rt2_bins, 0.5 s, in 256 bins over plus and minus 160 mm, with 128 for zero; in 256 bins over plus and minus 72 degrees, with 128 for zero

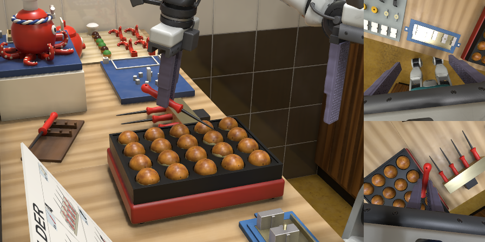R 347 -467 146, 5 -14 -99, -93 -38 1, 14. L 373 -4 256, 0 0 -100, 0 -100 0, 128. Base. Camera 998 277 571, -62 -66 -43, -73 68 1

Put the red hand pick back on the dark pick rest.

0 135 130 126 128 128 128 255 128 128 128 128 128 128 0 128 128 128
